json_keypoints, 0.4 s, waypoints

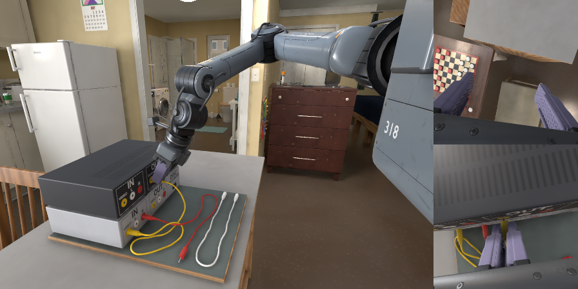R 535 -251 141, 48 0 -88, 1 -100 0, 10. L 509 403 403, 24 -23 -94, -97 -7 -23, 94. Base. Camera 228 250 428, 25 -91 -32, -96 -27 0
{"right": {"points": [477.6, -251.4, 246.4, 535.1, -236.0, 141.2, 535.3, -266.2, 141.2]}, "left": {"points": [479.9, 430.2, 516.4, 453.9, 398.7, 390.0, 564.5, 407.0, 416.6]}, "base": [0.0, 0.0, 0.000]}

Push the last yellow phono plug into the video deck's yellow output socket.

{"right": {"points": [487.6, -252.2, 248.9, 548.6, -241.9, 145.6, 548.6, -262.0, 145.6]}, "left": {"points": [481.2, 430.2, 517.2, 455.4, 398.6, 390.7, 565.9, 407.0, 417.5]}, "base": [0.1, 0.0, 0.000]}
